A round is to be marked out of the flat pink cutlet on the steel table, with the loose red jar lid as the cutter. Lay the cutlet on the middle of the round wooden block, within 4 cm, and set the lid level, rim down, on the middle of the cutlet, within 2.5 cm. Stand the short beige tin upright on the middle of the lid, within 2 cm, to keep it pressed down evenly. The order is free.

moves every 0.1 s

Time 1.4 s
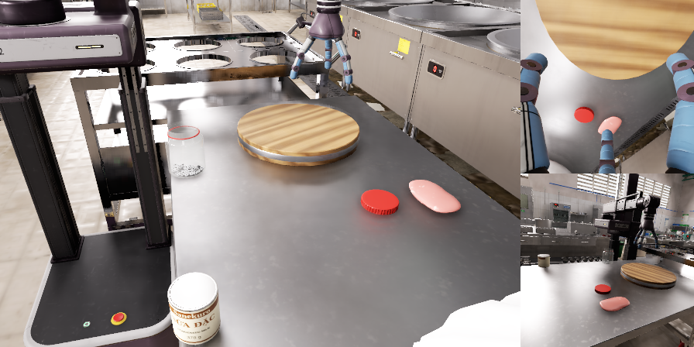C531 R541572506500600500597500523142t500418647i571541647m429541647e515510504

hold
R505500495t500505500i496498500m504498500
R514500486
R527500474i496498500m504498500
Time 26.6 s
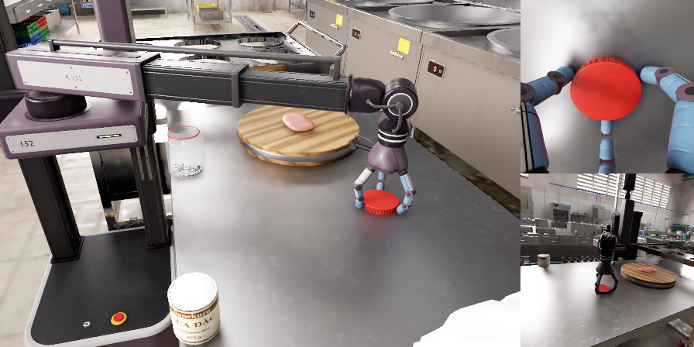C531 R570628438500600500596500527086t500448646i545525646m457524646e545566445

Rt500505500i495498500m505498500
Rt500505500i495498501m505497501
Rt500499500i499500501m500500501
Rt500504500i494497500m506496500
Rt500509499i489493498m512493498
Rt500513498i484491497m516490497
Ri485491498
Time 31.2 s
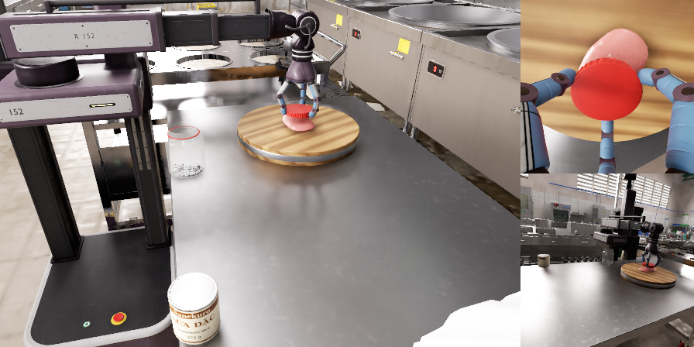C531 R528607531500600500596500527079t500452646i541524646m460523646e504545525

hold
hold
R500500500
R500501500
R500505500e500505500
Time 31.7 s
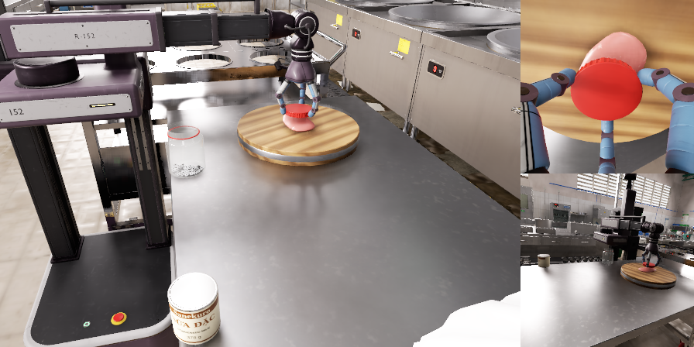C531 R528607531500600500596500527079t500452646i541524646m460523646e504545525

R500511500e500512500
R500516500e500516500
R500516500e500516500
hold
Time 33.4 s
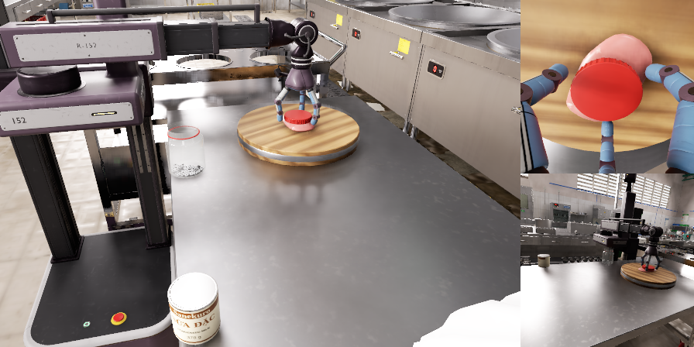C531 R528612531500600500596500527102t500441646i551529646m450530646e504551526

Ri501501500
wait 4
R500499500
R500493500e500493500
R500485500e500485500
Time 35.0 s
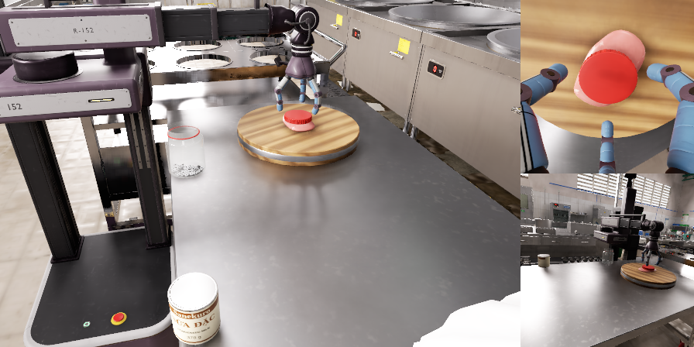C531 R528604529500600500596500527102t500441646i551530646m449530646e503542525

R485500456t500506500i493496500m507495500
R482500444t500501500i499499500m501499500
R480500437t500504500i494496500m506497500
R479500435t500499500i501500500m499501500
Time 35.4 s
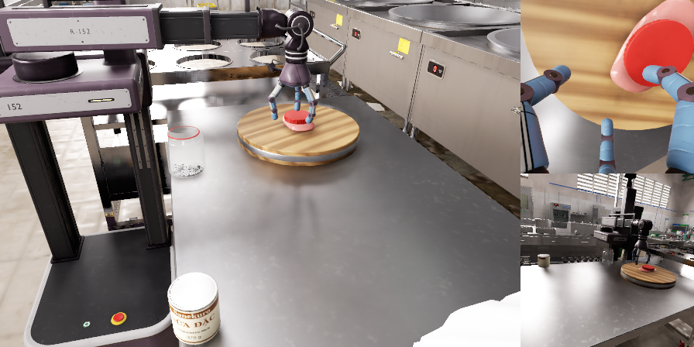C531 R522604510500600500596500527092t500445646i547527646m454527646e498542510

R478500435t500501500i497498500m503499500
R478500435i502501500m498501500
R479500435i501501500
R479500434
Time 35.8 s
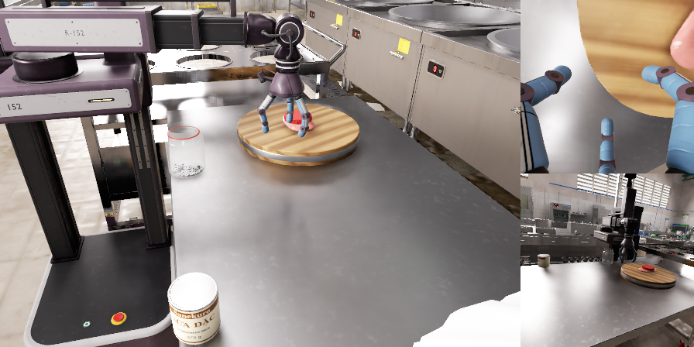C531 R515604487500600501596500527093t500445646i547527647m453527646e490542491

R479500435
R478500435
R478500435
R479500434
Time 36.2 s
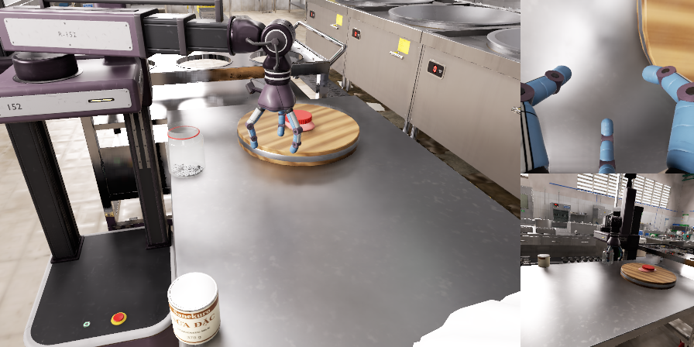C531 R508604465500600501596500527093t500445646i547527646m453527646e484542472

R479500435
R479500435
R478500435
R479500435
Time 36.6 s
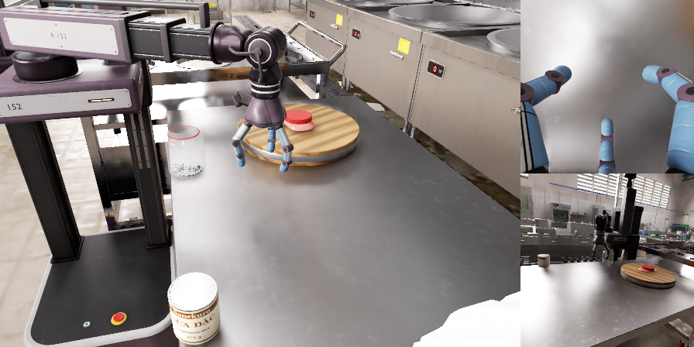C531 R501604442500600501596500527094t500445646i547527646m453527646e478542453

R479500435
R479500435
R479500434
R479500434
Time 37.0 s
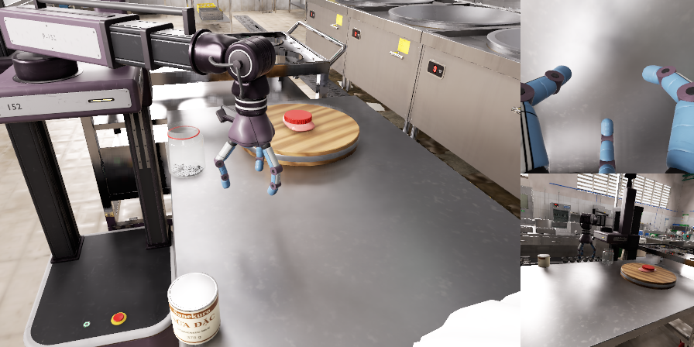C531 R494604419500600500596500527094t500445646i547527646m453527646e473542434

R479500435
R478500435
R478500435
R479500435
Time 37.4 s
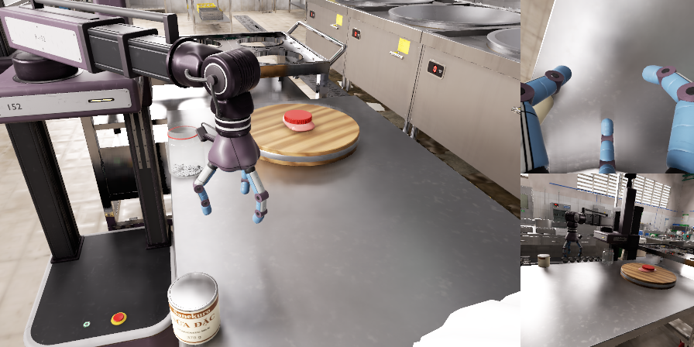C531 R487604396500600500596500527094t500445646i547527646m453527646e468542414

R479500435
R479500435
R479500435
R479500436
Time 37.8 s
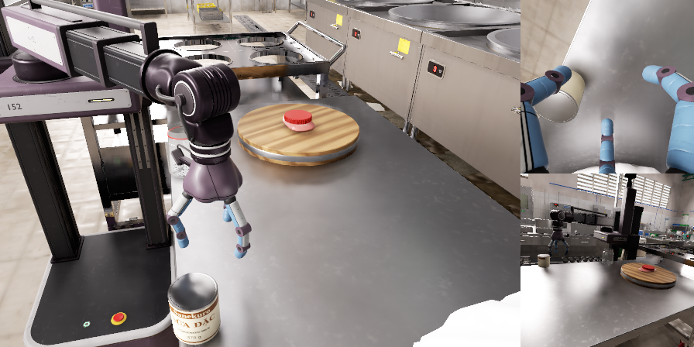C531 R480604374500600500596500527094t500445646i547527646m453527646e463542394

R480500440
R482500447
R487500459
R491500471
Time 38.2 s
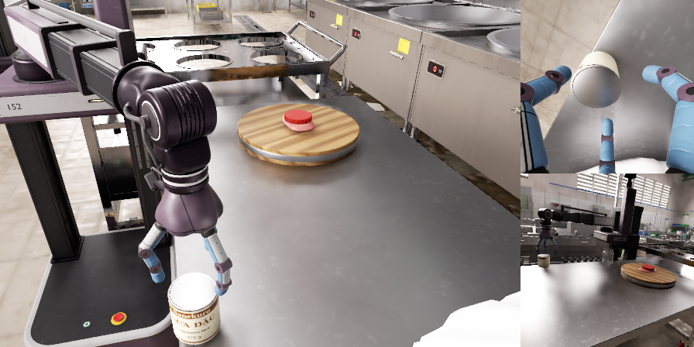C531 R475604356500600500596500527094t500445646i547527646m453527646e459542377

R495500484
hold
hold
hold
hold
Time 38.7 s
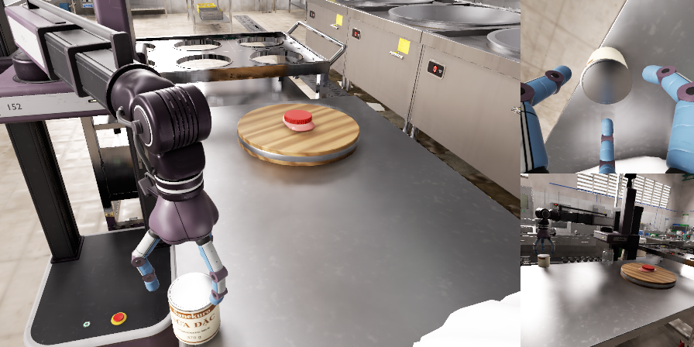C531 R474604353500600500596500527094t500445646i547527646m453527646e458542373

R500505500e500505500
R500513500e500514500
R500523500e500521500
R500529500e500526500
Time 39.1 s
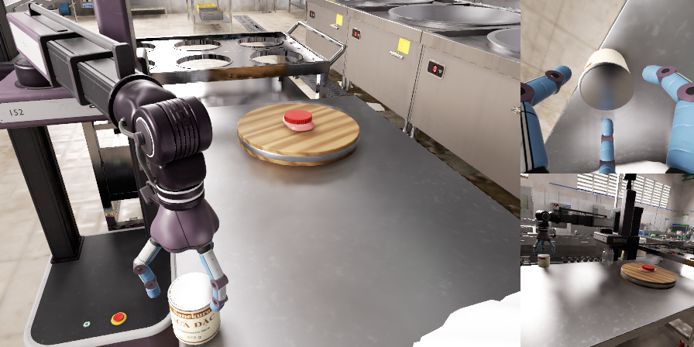C531 R474608353500600500596500527094t500445646i547527646m453527646e458546373

R500529500e500528500
R500523500e500523500
R500514500e500514500
hold
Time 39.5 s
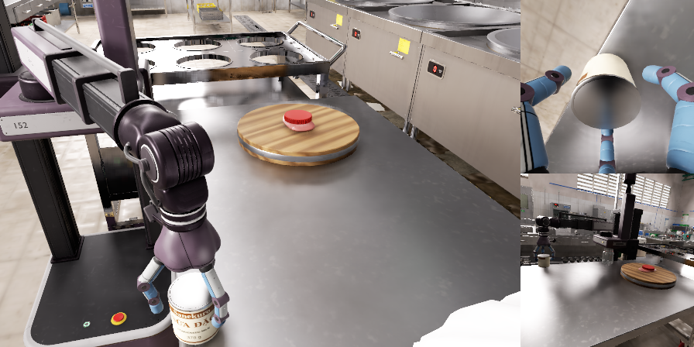C531 R474616353500600500596500527094t500445646i547527646m453527646e458554373

hold
hold
Rt500503500i497499500m503498500
Rt500505500i495497500m505497500
hold
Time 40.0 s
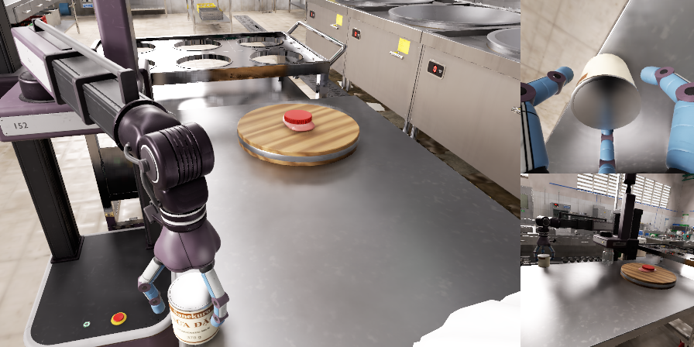C531 R474616353500600500596500527087t500448646i544526646m456526646e458554373

Rt500505500i496497500m505497500
Rt500505500i496497500m505497500
Rt500505500i496498500
Rt500505500i496498500m504498500
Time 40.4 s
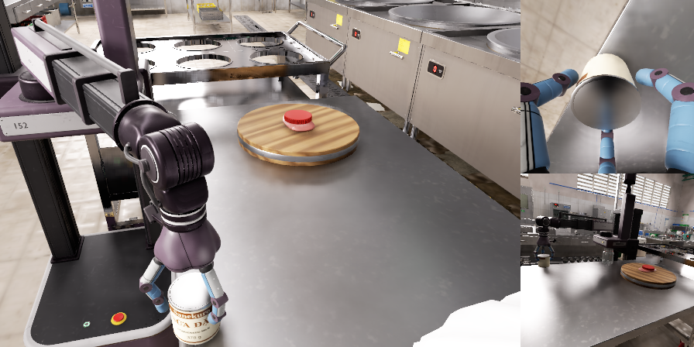C531 R474616353500600500596500527076t500454647i540523647m460523646e458554373

Rt500505500i496498500m504498500
Rt500505500i496498500m504498500
Rt500499500i496498500m499500500
Rt500499500i496498500m499500500
Rt500504499m504497499
Rt500511498i488493497m513493497
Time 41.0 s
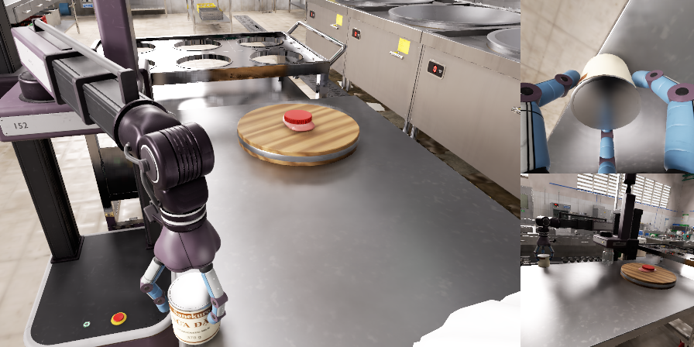C531 R474616353500600500596500527069t500457646i535520647m462522646e458554373

Rt500517496i481489494m521488495
Rt500518496i478488493m523487494
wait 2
R500497500
R500492500e500492500
R500483500e500484500
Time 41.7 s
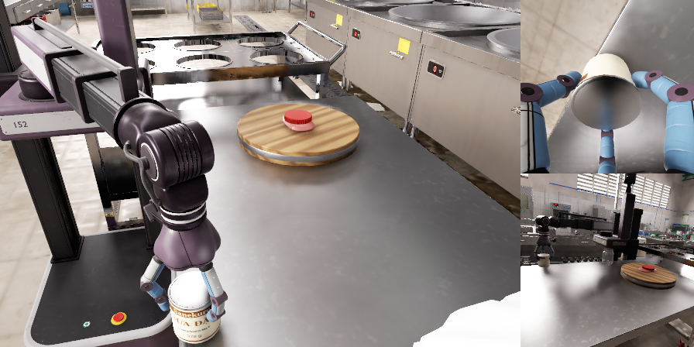C531 R474614353500600500596500527067t500458646i535520646m463522646e458553373

R500475500e500477500
R500466500e500473500
R500464501e500472500
R500463501e500472500
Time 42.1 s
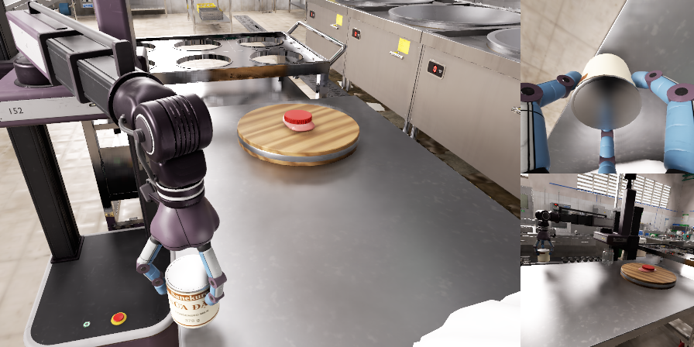C531 R474605353500600500596500527067t500458646i535520646m463522646e458545373

R500463501e500472500
R500464500e500472499
R500466500e500472499
R500470500e500472499
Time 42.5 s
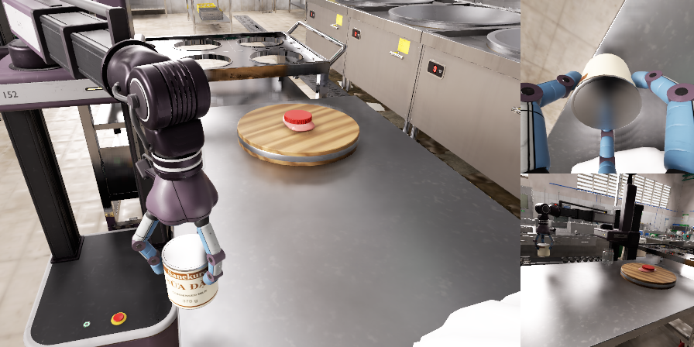C531 R474595353500600500596500527067t500458646i535520646m463522646e458535373

R499478500e500480499
Re500490499
hold
R500500500
hold
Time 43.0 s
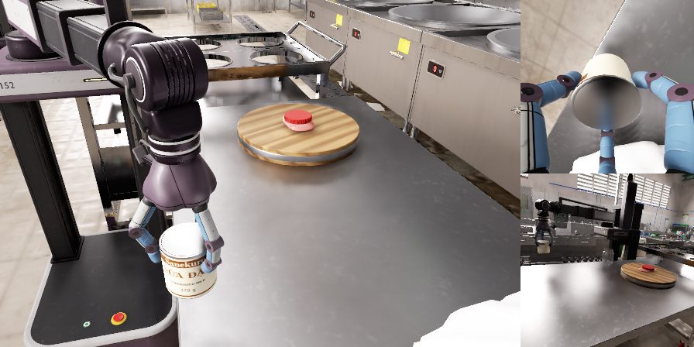C531 R474591353500600500596500527067t500458646i535520646m463522646e458529373

hold
R504499512
R508499526
R514499544m522489494
R518500556
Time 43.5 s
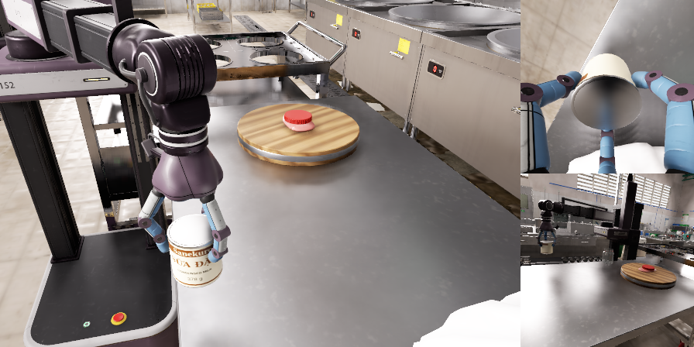C531 R476591360500600500596500527067t500458646i535520646m463522646e460529380

R520500563
R521500565
R520500566
R521500566
